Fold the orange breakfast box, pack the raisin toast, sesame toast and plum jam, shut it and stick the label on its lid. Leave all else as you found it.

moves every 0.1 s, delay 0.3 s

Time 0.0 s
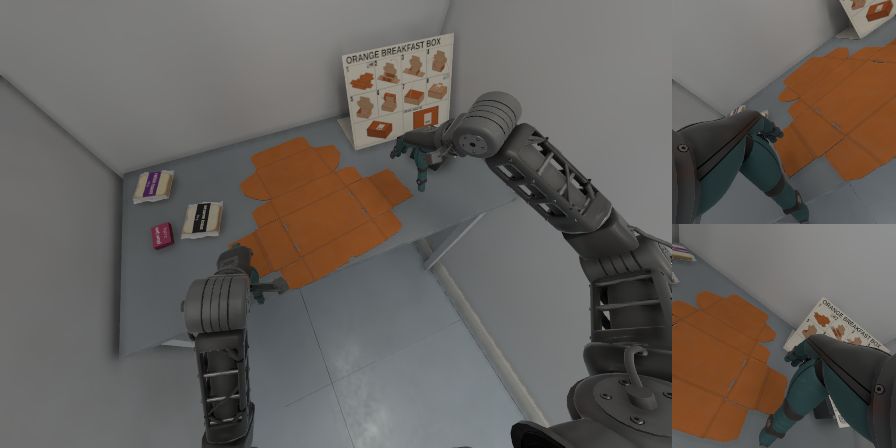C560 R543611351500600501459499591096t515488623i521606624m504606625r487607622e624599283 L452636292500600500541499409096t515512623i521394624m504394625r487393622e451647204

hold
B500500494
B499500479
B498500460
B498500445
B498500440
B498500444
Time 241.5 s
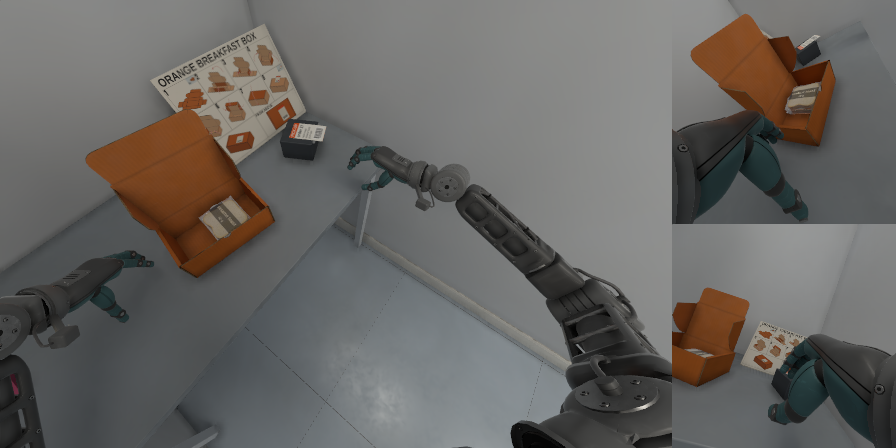C560 R515623357436574519447439558050t515514624i521579625m504579626r487580621e619620269 L389630280499600500504500400096t515510624i521396625m504396625r488395622e398628180

hold
hold
L501500500
hold
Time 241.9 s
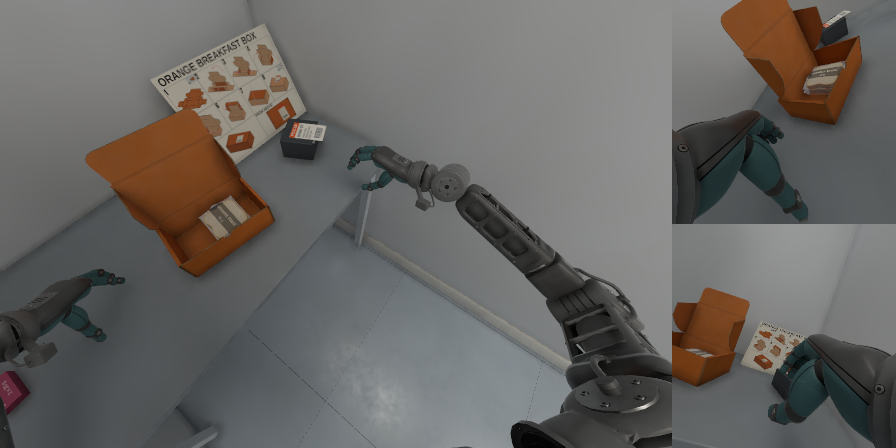C560 R515623357436574520447439558049t515514624i521579625m504579626r487580621e619620269 L381632274499600499515499401096t515510624i521396625m504396625r488395622e398628175

hold
Le509509508
Le518517516
Le524521522
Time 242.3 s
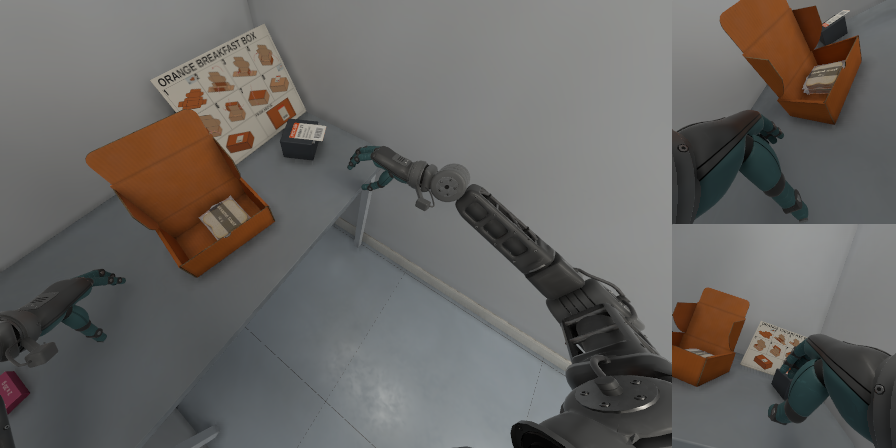C560 R515623357436574519447439558049t515514624i521579625m504579626r487580621e619620269 L381632274499600499515499401096t515510624i521396625m504396625r488395622e398627175

Le524519522
Le524517523
Le522514521
hold
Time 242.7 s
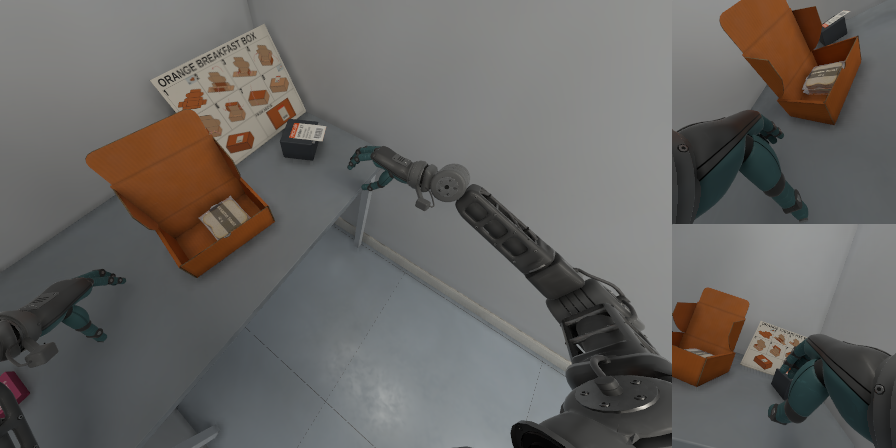C560 R515623357436574520446439558049t515514624i521579625m504579626r487580621e619620269 L381632274499600499515499401096t515510624i521396625m504396625r488395622e406635182

hold
hold
L481504487500492501500
L464509475499484502500
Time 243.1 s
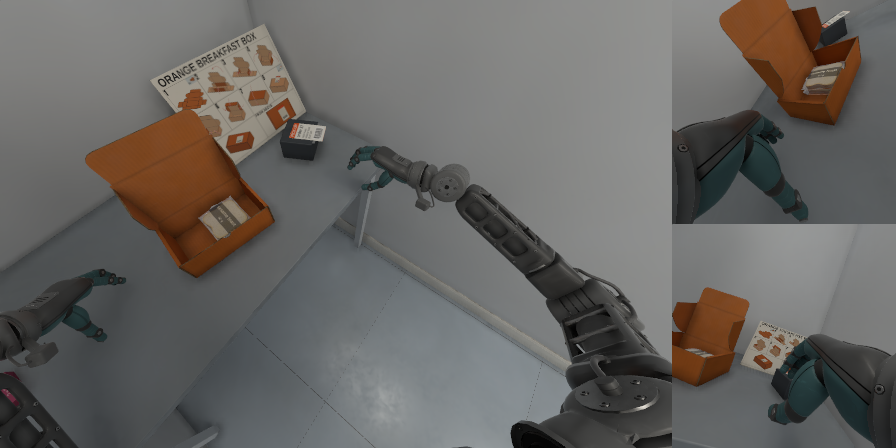C560 R515623357436574520446439558050t515514624i521579625m504579626r487580621e619620269 L382632274499600499515499401096t515510624i521396625m504396625r488395622e412638187

L453512467499479502500e503503481
L452512467499479502500e503502485
L453511468499479501500
L453511468499479502500
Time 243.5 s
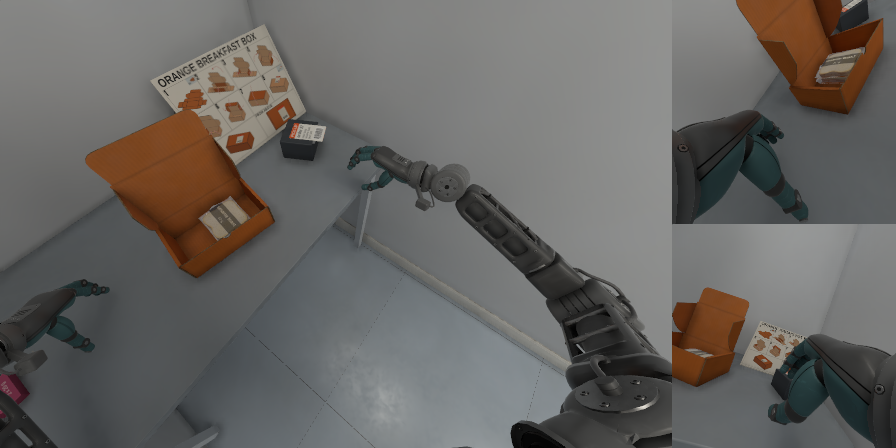C560 R515623357436574519447439558050t515514624i521579625m504579626r487580621e619620270 L370635266497600497532499405096t515510624i521396625m504396625r488395622e412639182

L453511467499479502500
L453512467499479502500
L453511468499480502500
L453511468499480502500
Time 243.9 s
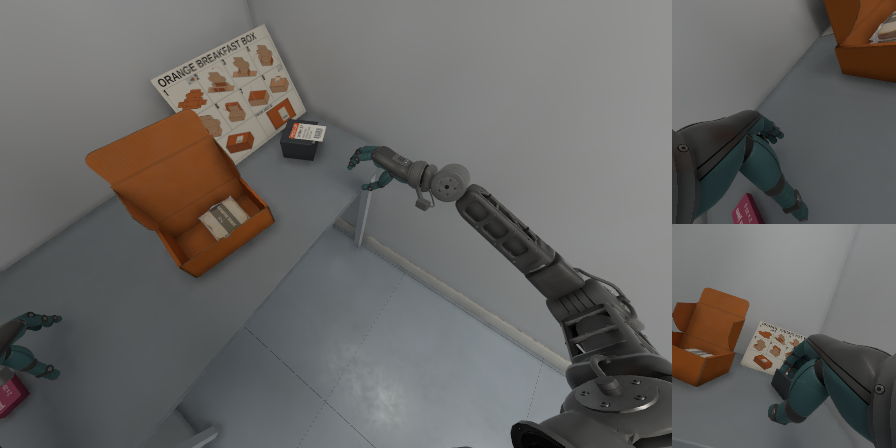C560 R515623357436574519447439558049t515514624i521579625m504579626r487580621e619620269 L351639253496600495558498419096t515510624i521396625m504396625r488395622e413639177

L452511468499479502500
L456510470499480502500
L472507480499488502500
L489503492
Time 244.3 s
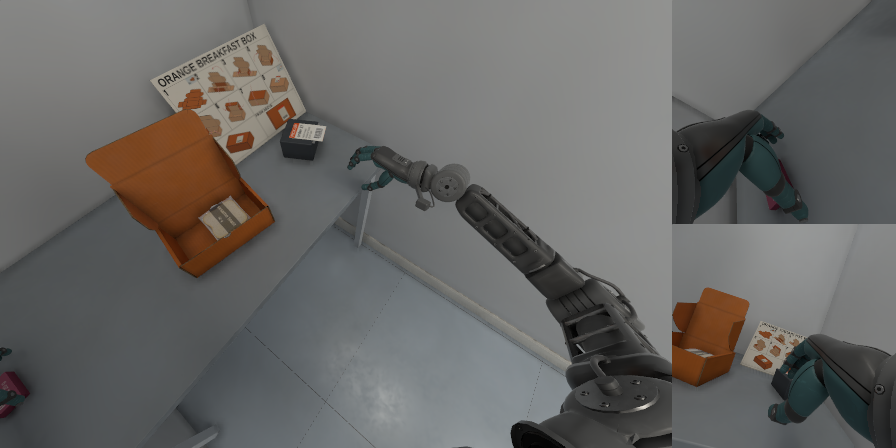C560 R515623357436574519447439558049t515514624i521579625m504579626r487580621e619620269 L332644240496600493579499438096t515510624i521396625m504396625r488395622e410637175

L499501499500499501500
L501500501
L501500501500500500500
L499506500500502500500t500486501i500514501m500512500r500512500
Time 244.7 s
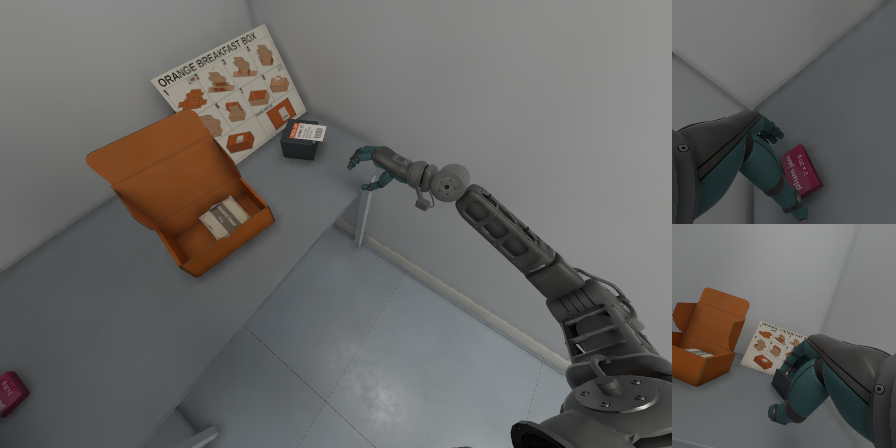C560 R515623357436574519447439558049t515514624i521579625m504579626r487580621e619620269 L324646235495600492585500447096t515510624i521396625m504396625r488395622e409637175

L497517499500503500500i500515501
L497525499501503500500t500488500i500512500m500512500r500511500
L499524499t500491500i500508500m500511500r500511500
L500517500t500497500i500501500m500502500r500508500
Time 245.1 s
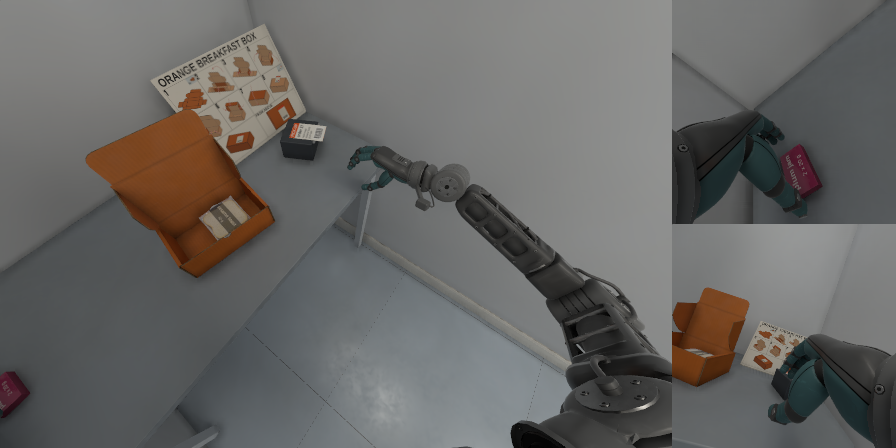C560 R515623357436574520447439558049t515514624i521579625m504579626r487580621e619620269 L324649235495600492584500446078t515500625i521408626m504405625r488405622e410637174

Lt500493500i500504500m500502500r500507500
L502508499499500499500i500505500
hold
Lt501492500
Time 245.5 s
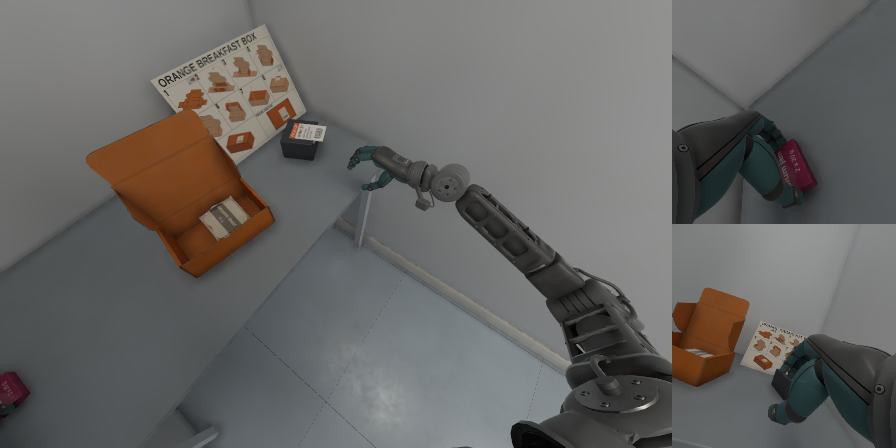C560 R515623357436574520447439558049t515514624i521579625m504579626r487580621e619620269 L323655235494600493583501445071t515497624i521411625m504410625r488415622e413639174

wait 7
L502500499
L502495499
L501491500
L501488501
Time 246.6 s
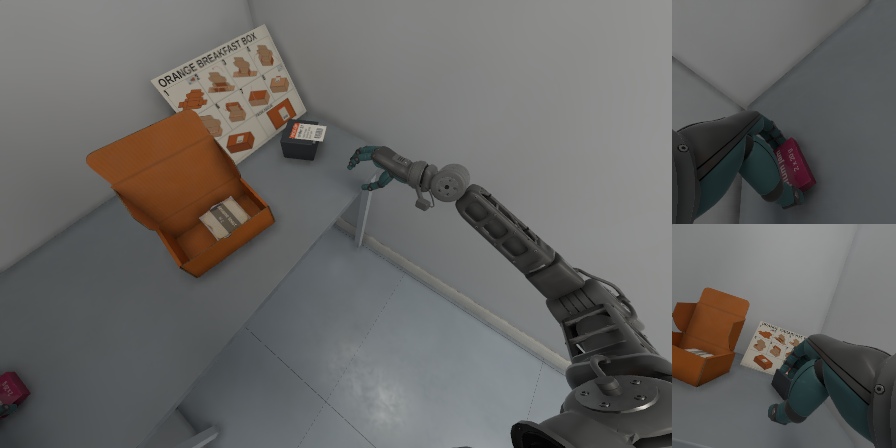C560 R515623357436574520447439558049t515514624i521579625m504579626r487580621e619620269 L323655235494600493583501445071t515496624i521411625m504410625r488415622e412638173

L503484504
L509481509
L516479516500501500500
L523480522500503500500
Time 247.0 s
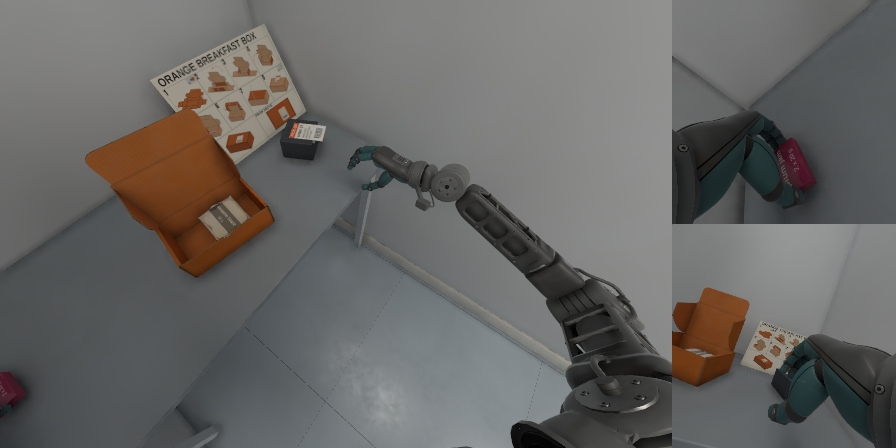C560 R515623357436574519447439558049t515514624i521579625m504579626r487580621e619620269 L324651235495600493583500445071t515496624i521411625m504410625r488416622e411638174

L530482529500505500500
L535484534500507499500
L537485537500507499500
L537485537500507500500
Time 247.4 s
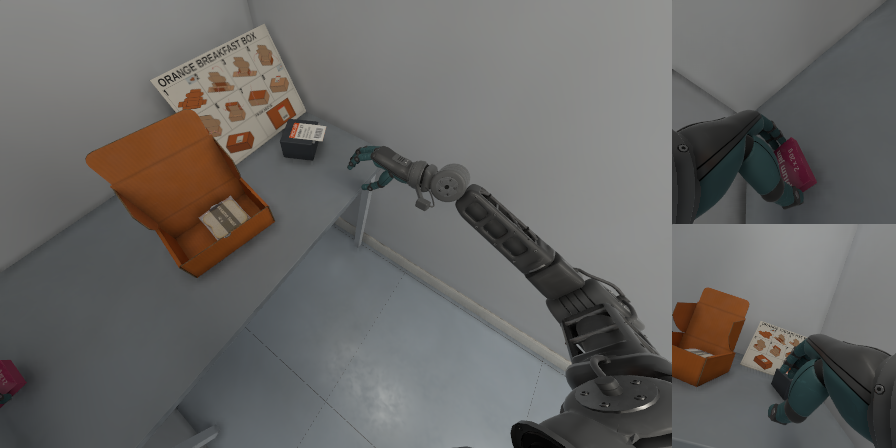C560 R515623357436574520447439558049t515514624i521579625m504579626r487580621e619620269 L332643243494600493581501442071t515496624i521411625m504410625r488416622e410638177

L537485537500507500500
L537486536500507500500
L537486536500507500500
L537486536500507500500t499492500
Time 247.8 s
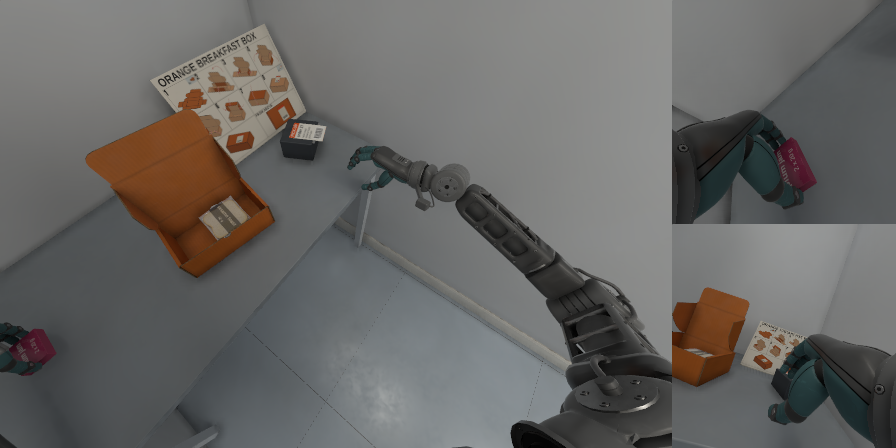C560 R515623357436574520447439558049t515514624i521579625m504579626r487580621e619620269 L347637258494600494575500434071t515496624i521411625m504410625r488416622e411638184

L539487535500507499500
L541489533500507499500
L544492529500507499500
L547495525500506500500
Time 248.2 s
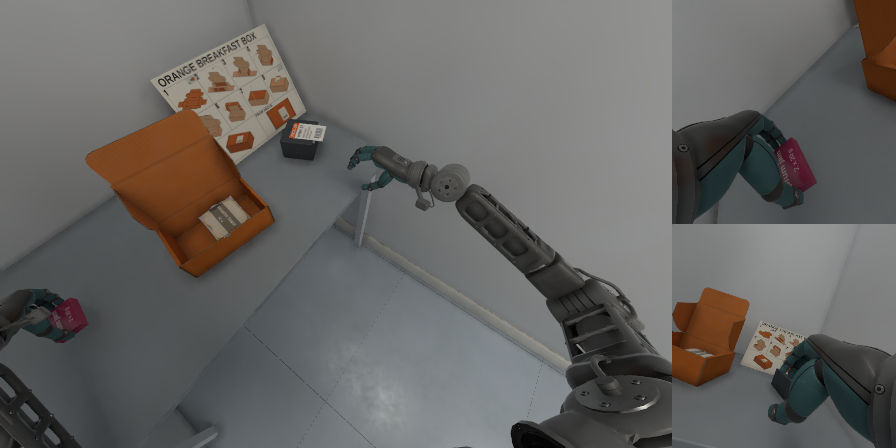C560 R515623357436574520447439558049t515514624i521579625m504579626r487580621e619620269 L363631273493600494569500427071t515496624i521411625m504410625r488416622e411637193

L549497521500505500500
L550499520500505500500
L549500520500505500500
L548501522500504500500
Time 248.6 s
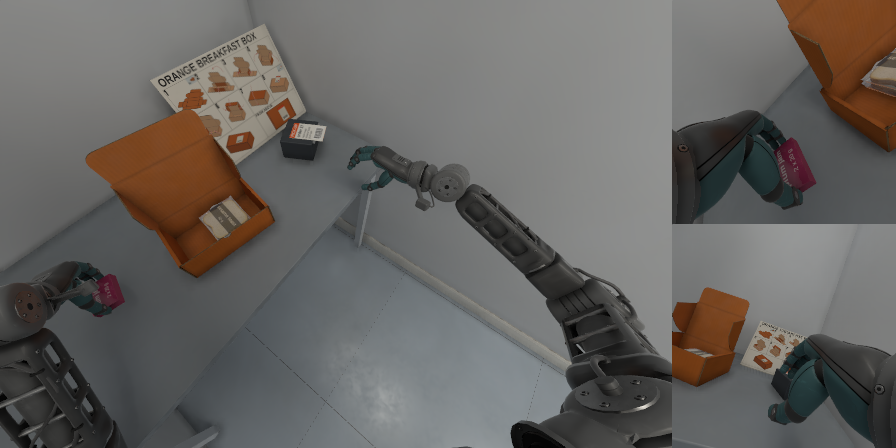C560 R515623357436574520446439558049t515514624i521579625m504579626r487580621e619620269 L381629283493600494562500422071t514496624i521411625m504410626r488416622e415638200

L544500526501503499500
L540500530t501492500
L536500533e508493525
L532500535e500488525
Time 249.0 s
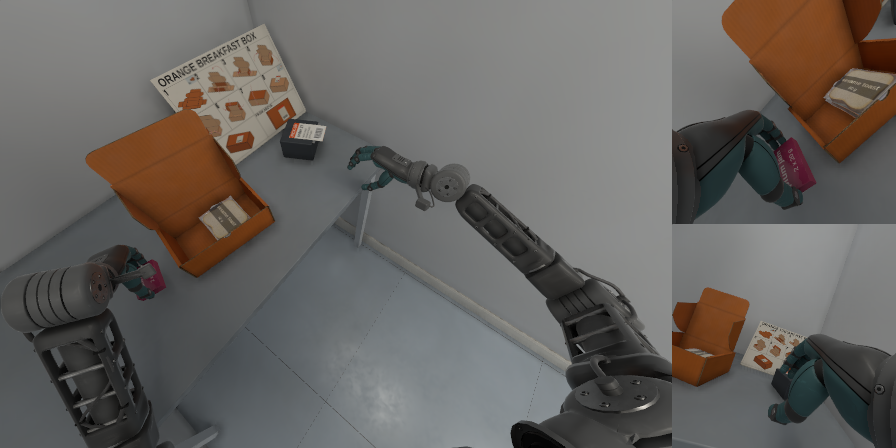C560 R515623357436574520446439558049t515514624i521579625m504579626r487580621e619620270 L400629292493600495558500418071t514496624i521411625m504410626r488416622e421639206

L524501537e491483524
L514502538e492483525
L498502534
L485502530
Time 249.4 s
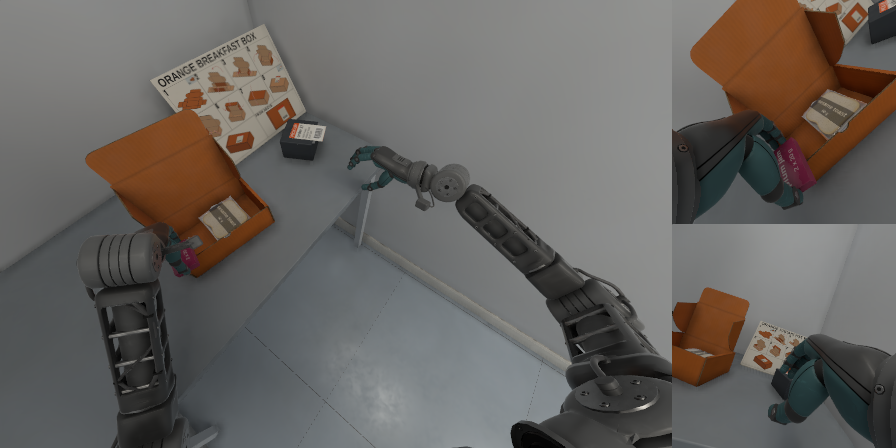C560 R515623357436574520446439558049t515514624i521579625m504579626r487580621e619620269 L414629306493600495557500418071t515496624i521411625m504410626r488416622e422635216

L475502526
L474502522
L482501514
hold
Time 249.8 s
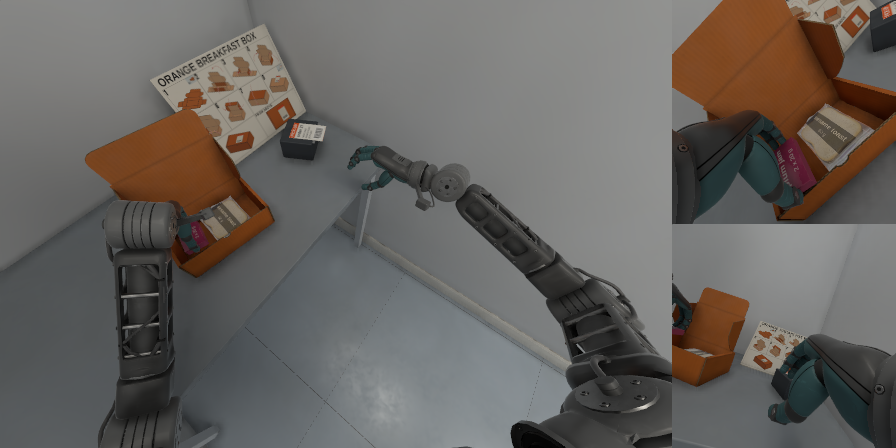C560 R515623357436574520447439558049t515514624i521579625m504579626r487580621e619620269 L410630319493600495557500418071t515496624i521411625m504410626r488416622e420629224

hold
hold
hold
L499513499
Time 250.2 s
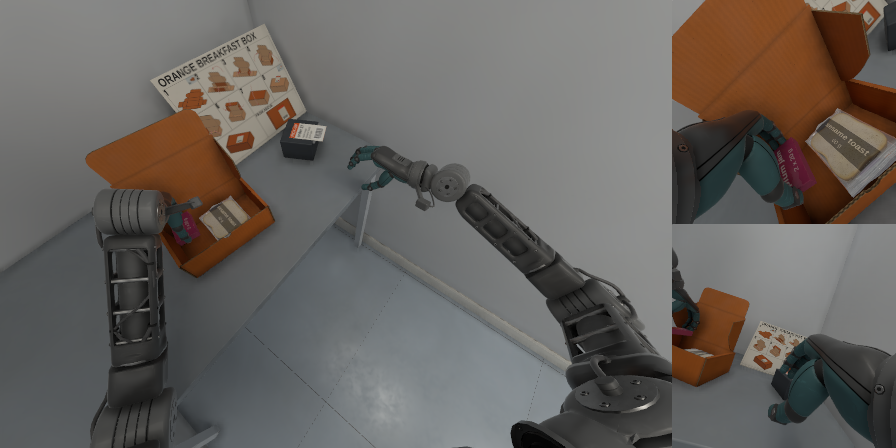C560 R515623357436574520447439558049t515514624i521579625m504579626r487580621e619620270 L405630322493600495557500418071t515496624i521411625m504410626r488416622e419627226

L499527498
L499537497
L499536498
L499535499
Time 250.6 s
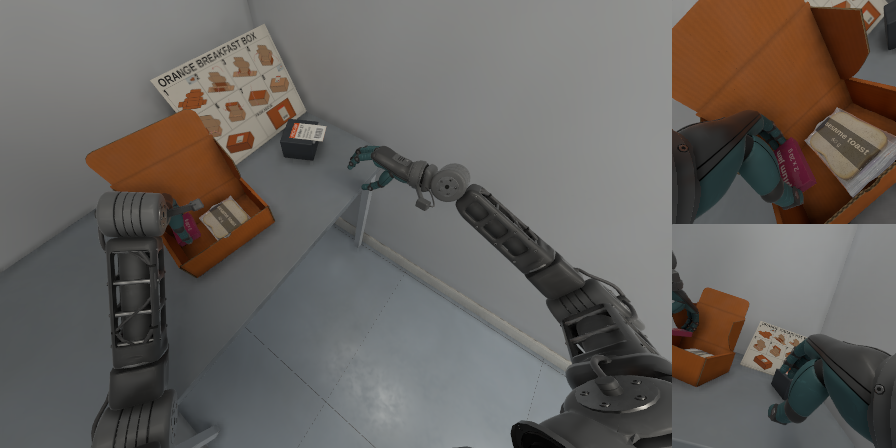C560 R515623357436574520447439558049t515514624i521579625m504579626r487580621e619620269 L405635322493600496557500418071t515496624i521411625m504410626r488416622e420629224

L499533499
L499526499
L500517500
L500507501
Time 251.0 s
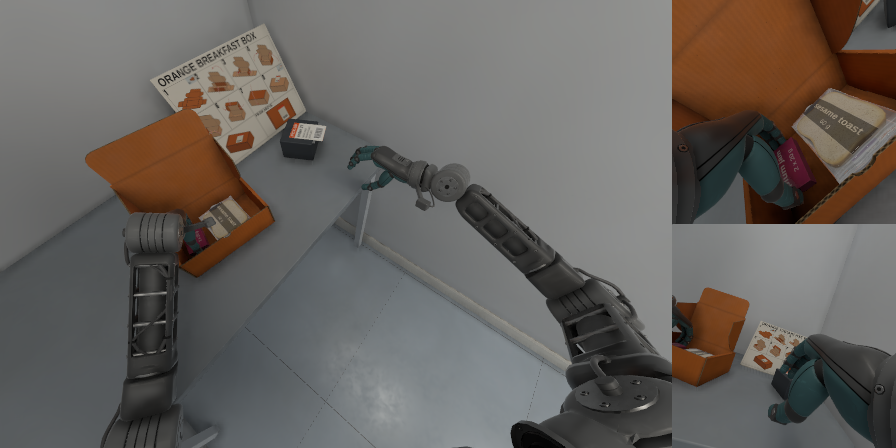C560 R515623357436574519447439558049t515514624i521579625m504579626r487580621e619620269 L405649321493600495557500418071t515496624i521411625m504410626r488416622e421633218

hold
L500501500
hold
hold
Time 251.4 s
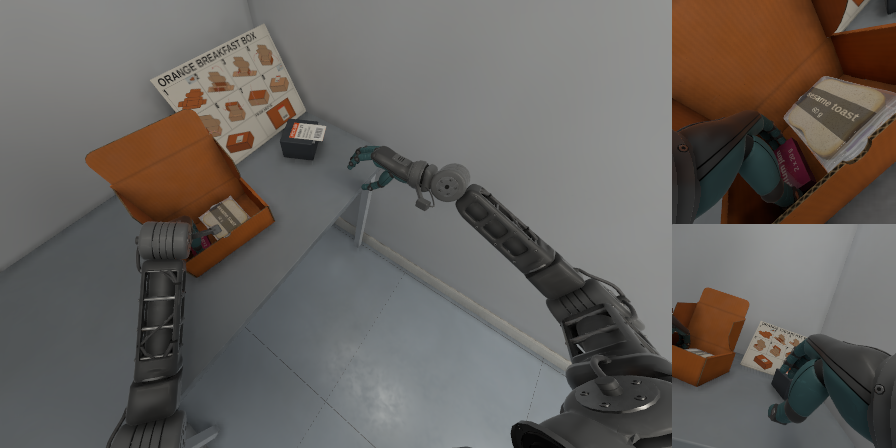C560 R515623357436574520447439558049t515514624i521579625m504579626r487580621e619620269 L405654321493600496557500418071t515496624i521411625m504410626r488417622e422634217

L500501500499500500500t500496500i500503500m500501499
Lt500501500i500501500m500501500
Lt500502500i500498500m500498500r500498500
Lt500504500i500495500m500495500r500495500
Lt500509500i500490500m500490500r500488500
Lt500507500i500492500m500493500r500485499
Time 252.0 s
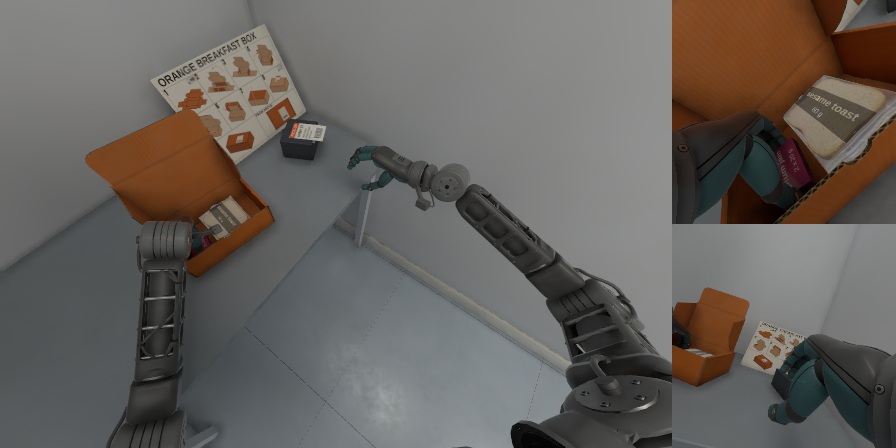C560 R515623357436574520447439558049t515514624i521579625m504579626r487580621e619620269 L405654321493600495557500418073t515498624i521410625m504410625r488417622e422634217

Li500496500r500488500
Lr500495500
Lt500499501
hold
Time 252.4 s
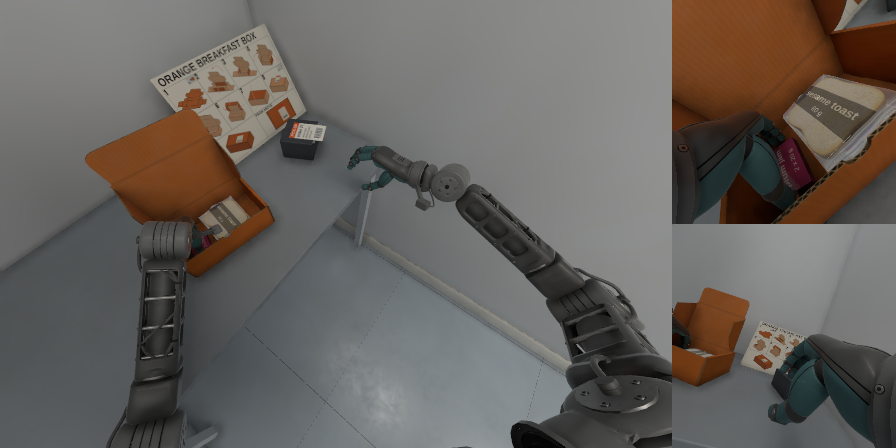C560 R515623357436574519447439558049t515514624i521579625m504579626r487580621e619620269 L405654321493600495557500418090t515506624i521401625m504401625r487401621e422634217

hold
hold
R483487490501499497500t500505500i500495500m500495500r500495500 L501488499
R465473480502498493500 L502474499501500501500
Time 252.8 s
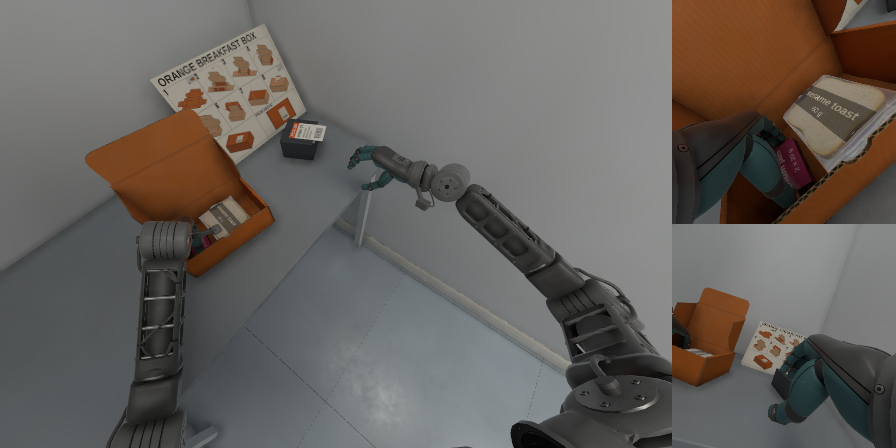C560 R515623357436574519447439558049t515514624i521579625m504579626r487580621e619620270 L405654321493600495557500418089t515506625i521401625m504401625r487400622e422634217

R455463475502498491500t500505500i500495500m500494500r500495500 L502458499504500503500
R455464475502498491500t500504500i500495500m500495500r500495500 L504450498507500505500e493493503
R456465474502498491500t500504500i500496500e462505528 L512450489510501507500e493499495
R456466474502498491500i500498500r500497500 L519458478512502508500e495506484
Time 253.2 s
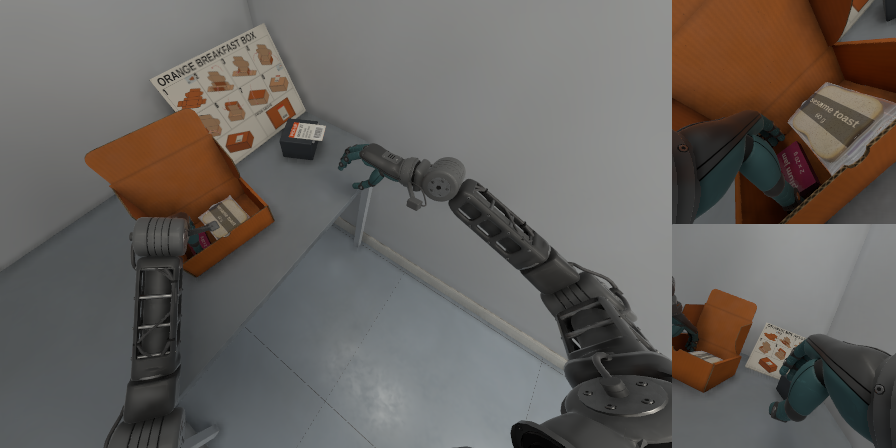C560 R504614350441579520441442556040t515519624i521574625m504574626r487575622e615620275 L405645321491600497557502418089t515505625i521401625m504401625r487400622e421633219

R456466474502498491500t501514497i500492498m500495498 L519474463512503507500
R456465473503498491500t500504499i500497499m500498499 L512487453512504505500
R455465474503498491500t500498500i500501500m500501500 L491498451508505501500
R454466475502498492500 L469501456505507498500
